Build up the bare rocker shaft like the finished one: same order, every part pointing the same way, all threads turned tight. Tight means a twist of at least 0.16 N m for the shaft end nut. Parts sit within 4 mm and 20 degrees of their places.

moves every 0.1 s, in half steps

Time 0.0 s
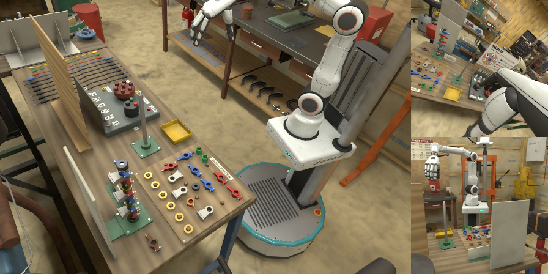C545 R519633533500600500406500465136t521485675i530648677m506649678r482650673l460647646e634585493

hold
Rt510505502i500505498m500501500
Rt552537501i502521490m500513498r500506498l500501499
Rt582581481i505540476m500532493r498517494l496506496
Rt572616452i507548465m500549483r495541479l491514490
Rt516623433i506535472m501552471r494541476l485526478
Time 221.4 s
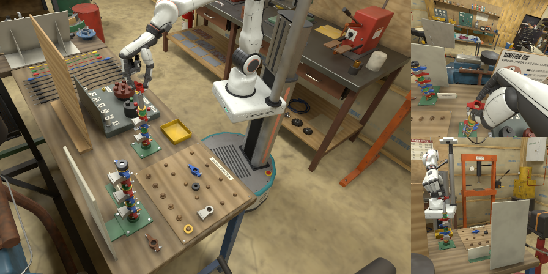C545 R447656475510592462403500474013t522542677i522588678m510564589r486561579l469559572e560585565

R500530502
R500530502
R502532502500498500500
R502536502500494500500
R500546502500492500500
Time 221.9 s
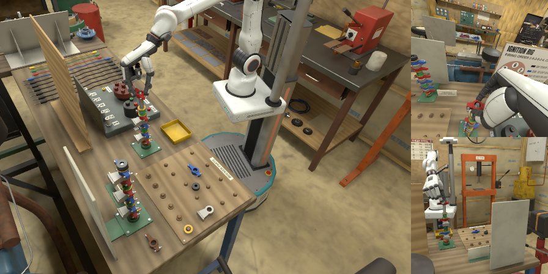C545 R447665475511592463404500472013t522542677i522588678m510564589r486561579l469559572e558585564

R500560502500488500500
R500558502500488502500
R500542504500492500500
R500520504
hold
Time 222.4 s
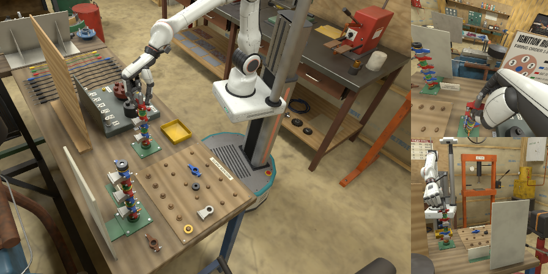C545 R447678475514592464407501464013t523541677i522587678m510564589r486561579l469559572e553586561

hold
R502498502
hold
Rt500507498i501494498
Rt501500500i500499500
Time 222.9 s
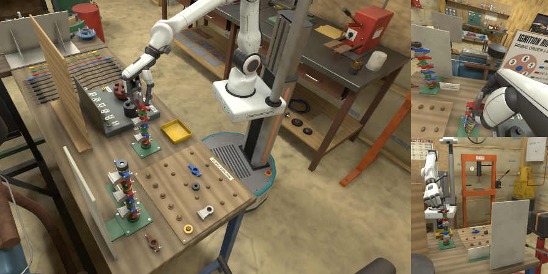C545 R447678475514592464406500465013t523542677i522587678m510564589r486561579l469559572e553586561

Rt500499500i500501500
Rt500498500i500502500
Rt500498500i500502500
Rt500498500i499503500
Rt500493500i500509500m500498506r500498505l501498505
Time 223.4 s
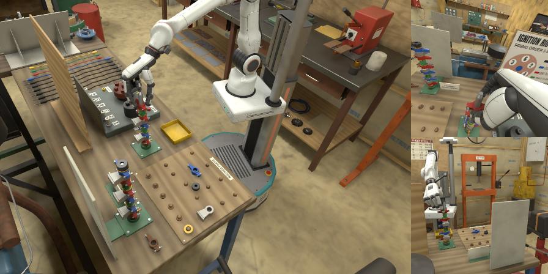C545 R447678475514592464406500465018t522538677i521591679m510564589r486561579l469559572e553586561

Rt499495500m500499506l500498504
Rt499497500m499498511r500498510l501497508
Rm499499510r500498507l501499504
Rm499499509r500500505
Rr500500503l501500502
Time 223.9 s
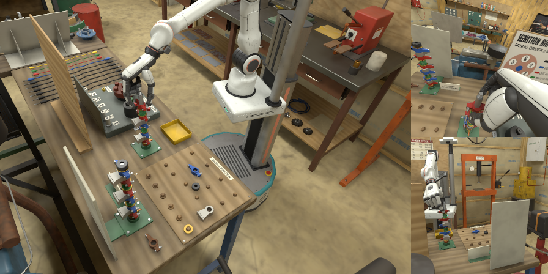C545 R447678475514592464406500465025t522534677i522599678m509561602r486558590l469556579e553586561

R500488502m500501503r500500503l500500502
R500468504l500500502
R499454516500502500500r500499502l500500503
R496452532500508500500
R504456542498518500500r500500501
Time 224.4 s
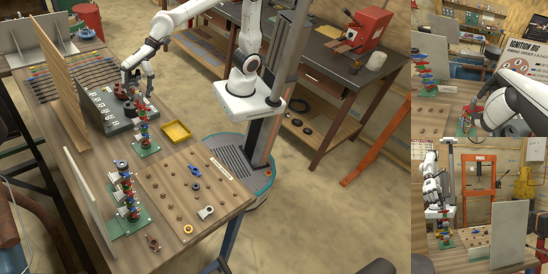C545 R446669479512592463405500469025t522534677i522599678m509562605r486557593l469556584e556586563

R522462543500524500500l501499501
R544474534500528500500
R561490517502528500500
R570506503502526500500
R573516488502524500500
